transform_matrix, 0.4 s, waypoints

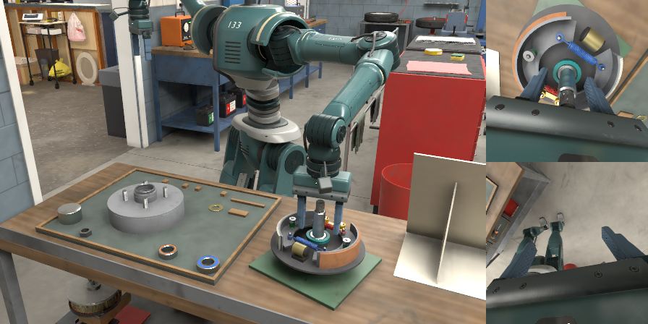R 302 -286 1188, 0 0 -100, 0 -100 0, 110. L 262 658 962, 0 0 -100, 63 -78 0, 62. Base. Camera 810 1270 1444, -47 -79 -39, -86 51 0
right matrix: 1.000 0.000 0.000 0.302 0.000 -1.000 0.000 -0.286 0.000 0.000 -1.000 1.188; gripper: 0.110
left matrix: 0.779 0.627 -0.003 0.262 0.627 -0.779 0.002 0.658 -0.001 -0.004 -1.000 0.962; gripper: 0.062
base: 0.000 0.000 0.000

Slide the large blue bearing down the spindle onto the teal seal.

left matrix: 0.846 0.533 -0.011 0.279 0.533 -0.846 0.003 0.649 -0.008 -0.008 -1.000 1.033; gripper: 0.060
